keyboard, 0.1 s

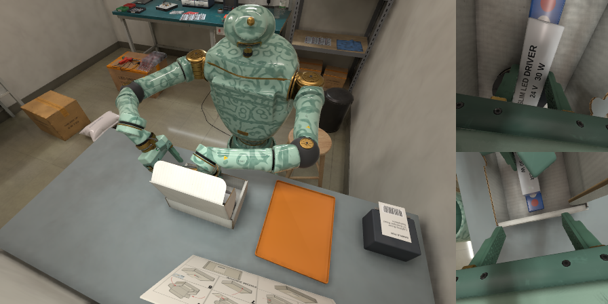R -215 623 463, 44 89 -15, -35 1 -94, 88. L -81 704 409, -1 100 0, 35 0 94, 39. Base. Camera 1534, -2 75 66, 100 3 0

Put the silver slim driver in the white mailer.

L> z17
